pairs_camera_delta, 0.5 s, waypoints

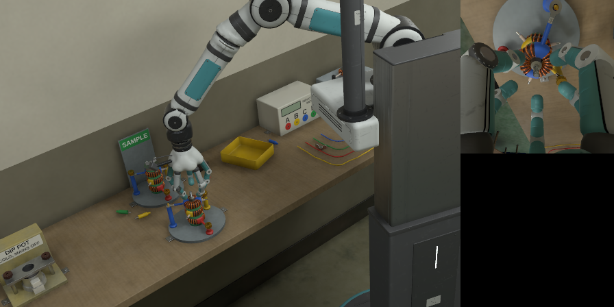R -119 108 1693, 13 85 52, 50 -51 70, 58, tips 0 -37 147, 35 -11 147, 22 32 146, -21 29 147, -34 -11 146. Base. Camera 1078, -14 -85 -51

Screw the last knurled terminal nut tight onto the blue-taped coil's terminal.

position x=+82 y=-89 z=+41 rotation rx=-1.2 ry=-6.9 rz=-4.5 grip=+3 thumb thumb_x=+0 thumb_y=-2 thumb_z=+0 index index_x=+1 index_y=-1 index_z=+0 middle middle_x=+1 middle_y=+0 middle_z=+0 ring ring_x=-1 ring_y=+2 ring_z=+0 little little_x=-3 little_y=-1 little_z=+0 | base forward=+0 left=+0 turn_left=+0.0
